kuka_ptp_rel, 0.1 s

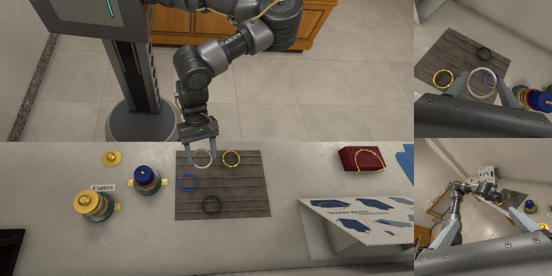R joints 116 20 -47 131 -66 2 -6, 330 64 514, 22 88 -42, 83 -39 -40, 110. L joints 111 54 -118 124 -74 -32 0, 540 406 139, 55 22 -80, 38 -93 0, 64. Torso joints 735. Base. Camera 790 378 765, -45 6 -89, -5 99 9

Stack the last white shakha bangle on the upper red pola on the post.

R: PTP_REL {A1 0.00, A2 -0.02, A3 -0.01, A4 -0.06, A5 0.00, A6 0.01, A7 -0.04}
L: PTP_REL {A1 -0.48, A2 -3.62, A3 0.09, A4 -0.74, A5 0.61, A6 0.26, A7 1.13}
L: GRIP(61.9)
